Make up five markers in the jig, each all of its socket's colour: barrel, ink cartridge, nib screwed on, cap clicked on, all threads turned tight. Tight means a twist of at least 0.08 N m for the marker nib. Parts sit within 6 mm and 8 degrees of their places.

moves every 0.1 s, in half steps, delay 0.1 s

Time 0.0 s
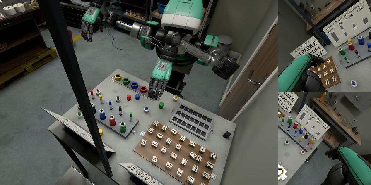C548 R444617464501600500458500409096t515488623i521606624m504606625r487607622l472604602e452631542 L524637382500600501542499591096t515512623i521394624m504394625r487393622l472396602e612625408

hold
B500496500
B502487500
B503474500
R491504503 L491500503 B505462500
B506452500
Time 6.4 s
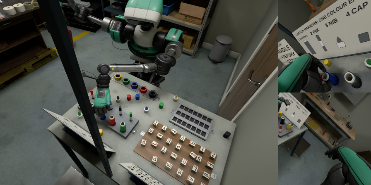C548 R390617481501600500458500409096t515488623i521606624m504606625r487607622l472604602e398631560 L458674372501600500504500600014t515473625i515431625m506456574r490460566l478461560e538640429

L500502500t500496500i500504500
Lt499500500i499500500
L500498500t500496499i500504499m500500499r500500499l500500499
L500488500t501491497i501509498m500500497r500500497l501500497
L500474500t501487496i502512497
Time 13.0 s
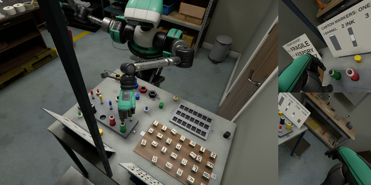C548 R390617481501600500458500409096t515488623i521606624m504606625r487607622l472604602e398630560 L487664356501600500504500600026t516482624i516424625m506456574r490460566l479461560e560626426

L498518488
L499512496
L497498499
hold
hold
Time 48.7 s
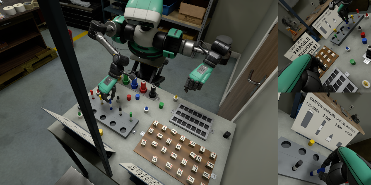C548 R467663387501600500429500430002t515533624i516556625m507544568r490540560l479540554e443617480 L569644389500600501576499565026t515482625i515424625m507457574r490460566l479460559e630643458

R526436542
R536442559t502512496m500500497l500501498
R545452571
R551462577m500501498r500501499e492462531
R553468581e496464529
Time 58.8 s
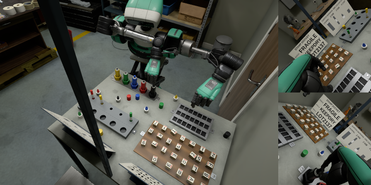C548 R527666418500600496473497404002t515533624i516556626m507545563r490542556l478542551e456613479 L573644366500600501576499565026t515482625i515424625m507457574r490460566l479460559e620637446

hold
R500502500
hold
hold
Rt501509498i501491497r500501500
R500498500t500503499i500497499
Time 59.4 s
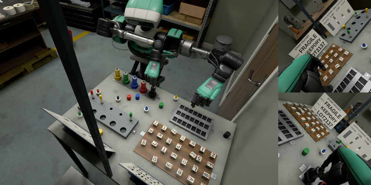C548 R527667418500600496473496404002t515533624i516556626m507545563r490542556l478542551e455615478 L573644366500600501576500565026t515482625i515424625m507457574r490460566l479460559e620637446

R500494500t500499500i500501500r500499500
R500488500t500499500i500501500r500499500
R498478501t500499500i500502500
R491470499t501498500i500502500
R469470492502504499500t500494500i499507500m500500502r500500501l500499501
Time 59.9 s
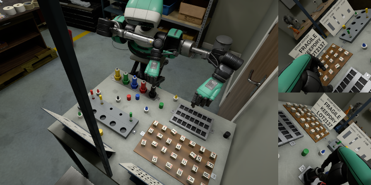C548 R527664418500600496473497404006t515531624i516558626m507545563r490542556l478542551e455614479 L573644366500600501576499565026t515482625i515424625m507457574r490460566l479460559e620637446

R445474484502506499500t500491500i499511500m500501504r500499504l501497503
R420482478502506499500t500495500i499509499m500499506r500499507l500499504
R403486473501506502500t500499500m500500504r500499506l500499503e439500520
R396490470501506502500m500498505l501500505e438502522
R398492471502506499500m500499504r500500502e439506524
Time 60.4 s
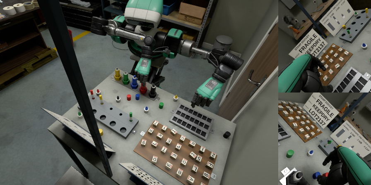C548 R508659413500600497468498405017t515524624i515568625m507545569r490540563l478540555e441614483 L572644366500600501576499565026t515482625i515424625m507457574r490460566l479460559e620637446

R398498471502506499500m500499504r500500502l501500504e444510522
R397500469r500500502
R397502469501504502500r500500502
R396504471501506502500
R396506471500508500500
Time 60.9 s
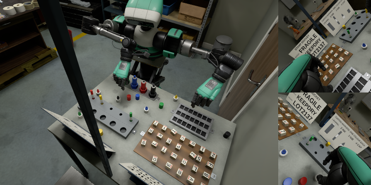C548 R481659405500600499464499407017t515525625i515569625m507543574r490540566l479539560e428618489 L573644366500600501576499565026t515482625i515424625m507457574r490460566l479460559e620637446

R398510471502506499500e466514519
R403514471503506501500
R412518474501506502500
R438522482500506500500
R462520490500504500500
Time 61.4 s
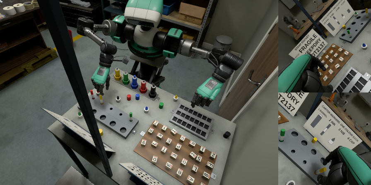C548 R456662397500600500459500409017t515525625i515569625m507543574r490540566l479539560e420623492 L573644366500600501576499565026t515482625i515424625m507457574r490460566l479460559e620637446

R483512495
R496504499
hold
hold
R500504500500502500500t500503500i500498500
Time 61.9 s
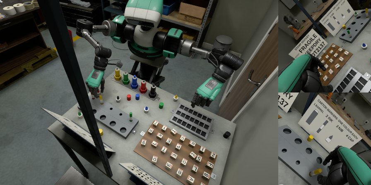C548 R453665396500600500458501409017t515525625i515569625m507543574r490540566l479539560e420624492 L573644366500600501576499565026t515482625i515424625m507457574r490460566l479460559e620637446

R500512500t500506500i500496500
R503518501
R501518502t500505500i500496500
R500514500t500504500i500496500
R500510500t500505500i500496500
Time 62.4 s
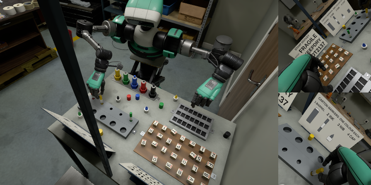C548 R453668396500600501457501410008t515531625i515564625m507543574r490540566l479539560e419625492 L573644366500600501576499565026t515482625i515424625m507457574r490460566l479460559e620637446

Rt500505500i501496500
Rt500505500i501496500
Rt500505500i501495500
R500496500t500503499i500497499
R500488500t501507497i501493497m500500498r500500498l500500498
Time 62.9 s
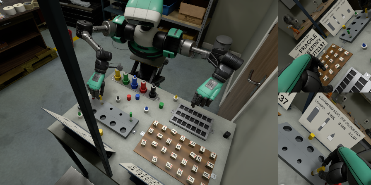C548 R453669396500600500457501410001t515536625i516561626m507543574r490540566l479539560e419625492 L573644366500600501576499565026t515482625i515424625m507457574r490460566l479460559e620637446

R501476502t501511495i501489496m500500497r500500497
R501458502500502500500m500500497r500500497l501500497e510478503
R502444506500504500500m500500497r500500497
R507434525500508500500t501511497m500500497r500500497l501500498
R515432548500512500500m500500497r500500497l500500498
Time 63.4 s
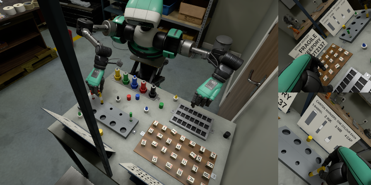C548 R454660397500600500455501411000t515537624i516560625m507544570r490540562l479539556e421620493 L573644366500600501576499565026t515482625i515424625m507457574r490460566l479460559e620638446

R521442571500514500500
R525452587501514502500m500500497r500501497l500500498e486464539
R527464592501514502500e486464543
R528468596502514499500m500500497r500501497l500501498
R529478598502512499500
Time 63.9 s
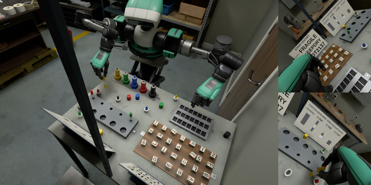C548 R459647418499600500444499417000t515537624i516560625m507544566r490541558l479540553e417612503 L572644366500600501576499565026t515482625i515424625m507457574r490460566l479460559e620637446

R529480598502512499500m500501498r500501498l500501498
R530484600502514499500e492478537
R530490600502514499500e496476536
R530496595503514501500m499500499r499502499l500501499e498478530
R527504586503514501500e500484523
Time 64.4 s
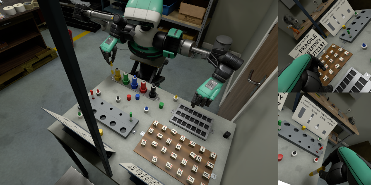C548 R467643444499600499435499424000t515537624i516560625m507545564r490542556l478541551e415606513 L573644366500600501576499565026t515482625i515424625m507457574r490460566l479460559e620637446

R518512562502512499500e501490515
R511516536504510499500
R504512518
R502506506
R500500500
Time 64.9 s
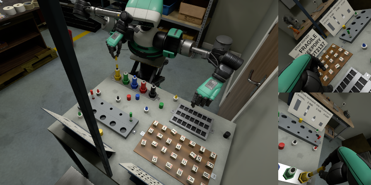C548 R470645455499600501429500430000t515537624i516560625m506545563r490543555l478542551e415605515 L573644366500600501576499565026t515482625i515424625m507457574r490460566l479460559e620637446

hold
hold
R501504504497500503500
R504510505493500505500
R504514505493500505500
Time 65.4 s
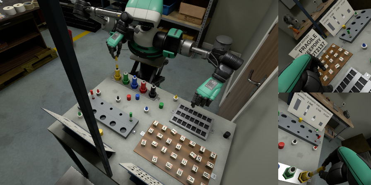C548 R471646456497600499429497430000t515537624i516560625m506545563r490543555l478542551e415605515 L573644366500600501576499565026t515482625i515424625m507457574r490460566l479460559e620637446

R503518503
R501526502
R500538500
R500552500
R500560500498500501500
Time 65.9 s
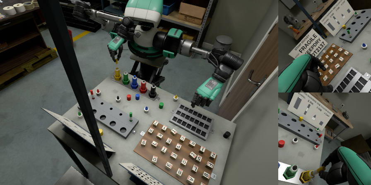C548 R471655456496600497429495430000t515537624i516560625m506545563r490543555l478542551e414607513 L573644366500600501576499565026t515482625i515424625m507457574r490460566l479460559e620637446

R498562501e498514488
R501554502
R501538502
R500522500
hold
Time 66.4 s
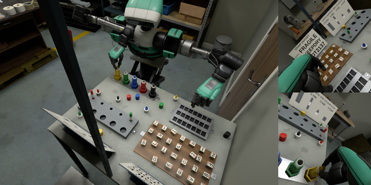C548 R471667456496600497429495430000t515537624i516560625m506545563r490543555l478542551e413611510 L573644366500600501576499565026t515482625i515424625m507457574r490460566l479460559e620637446

R501502502
R501500502
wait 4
R500502500
hold
hold
R500500500t500507498i501492498
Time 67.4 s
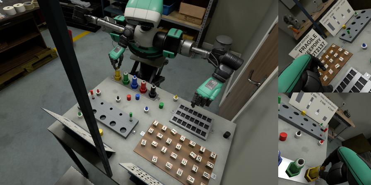C548 R471668456496600496429495430000t515537624i516560625m506545563r490543555l478542551e413611510 L573644366500600501576499565026t515482625i515424625m507457574r490460566l479460559e620637446

R500498500t500503499i500497499
R500494500t500499500i500501500
R500490500t500499500i500501500
R501482502t500498500i500502500
R497474499500498500500t500498500i499502500
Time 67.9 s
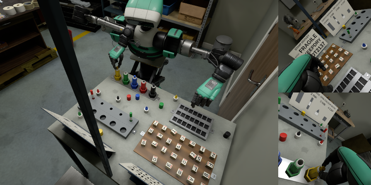C548 R471666456496600497429495430004t515535624i516562626m506545563r490543555l478542551e413610510 L573644366500600501576499565026t515482625i515424625m507457574r490460566l479460559e620637446

R488470483500494500500t500493500i499505500m500500502r500499501l500499501
R476472464502490499500t500491500i500507500r500499502
R462478441501486497500i500505500m500499507r500499505l500499504e484514514
R452484426501486497500i500502500m500499504r500497505l501497505e484516510
R445490418502486499500m500498505r500498506l501499506
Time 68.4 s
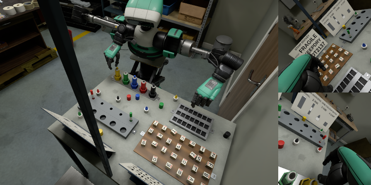C548 R464659444498600498435497424016t515526624i515569626m506543568r490541560l478540554e410612513 L573644366500600501576499565026t515482625i515424625m507457574r490460566l479460559e620637446

R444496414500486500500t500499500m500499504r500500504
R444500414500486500500r500501503l501501503
R444502414500486500500m500500502r500500502e497518486
R444506414500486500500m500501502r500500502l500500501e502514482
R446510415499486498500l500499501
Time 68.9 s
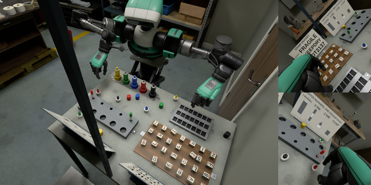C548 R449659422499600500446499416016t515525624i515569626m506542572r490540565l479540559e409618509 L572644366500600501576499565026t515482625i515424625m507457574r490460566l479460559e620637446

R448516421499486498500r500500501
R453520430500486500500m500501501
R469522449500488500500
R483522470500490500500
R493514488
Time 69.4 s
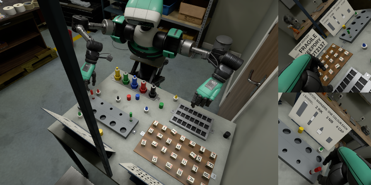C548 R439664406500600501456501410016t515525624i515569626m506544574r490540566l478539560e410624503 L572644366500600501576499565026t515482625i515424625m507457574r490460566l479460559e620637446

R499506496498498501500
hold
hold
R501504502t500503500i500497500
R501510502t500505500i500494500
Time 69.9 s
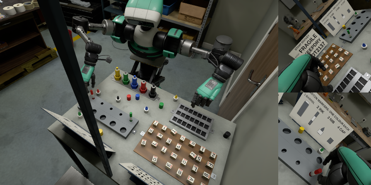C548 R439665405500600500457500410016t515525624i515568626m506544574r490540566l478539560e410624503 L573644366500600501576499565026t515482625i515424625m507457574r490460566l479460559e620637446

R501516502t500505500
R500518500499500498500t500504500i500494500
R498514501t500504500i500494500
R498508501t500504500i501494500
Rt500504500i501494500
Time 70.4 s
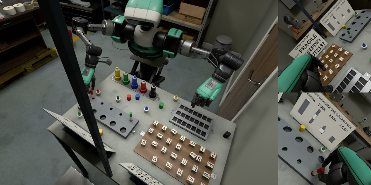C548 R439669405501600500457500410004t515532624i516559626m506544574r490540566l478539560e409626504 L572644366500600501576499565026t515482625i515424625m507457574r490460566l479460559e620637446

Rt500504500i501495500
Rt500503499i500495498l500500499
Rt501508497i501492496m500500498r500500498l501501498
R500490500t501512496i502489495m500500497r500500497l501500497e504490501
R501474502m500500497r500500497l501501497
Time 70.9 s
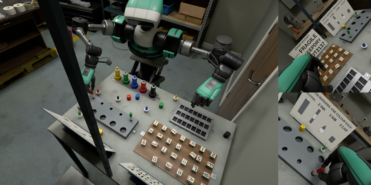C548 R439668405501600500457500410002t515534624i516557625m506544572r490540564l479539558e409625504 L572644366500600501576499565026t515482625i515424625m507457574r490460566l479460559e620637446

R503452501m500500497r500500497
R510438503m500500497r500500497l501500498
R533436509m500500497r500500497l500500498
R559440517
R581448524501500502500m500500497r500501497l500500498e528462490
